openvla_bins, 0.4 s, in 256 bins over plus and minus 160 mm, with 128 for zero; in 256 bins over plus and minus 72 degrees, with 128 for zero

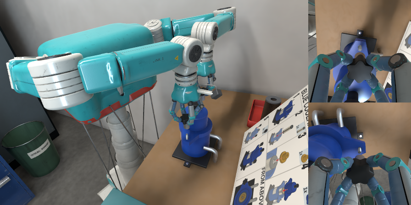R 103 47 577, 11 83 55, -97 20 -10, 30, tips 0 -21 123, 22 0 123, 0 23 123, -22 0 123. L 187 -46 701, 12 83 55, 89 -33 31, 30, tips 0 22 122, 22 0 122, 0 -21 122, -22 0 122. Base. Camera 596, -12 -83 -54

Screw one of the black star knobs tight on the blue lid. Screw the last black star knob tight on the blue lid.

129 131 130 128 128 128 32 128 128 128 128 128 128 129 128 128 128 128 128 129 132 130 128 128 128 32 128 128 128 128 128 128 128 128 128 128 128 128 128 128 128
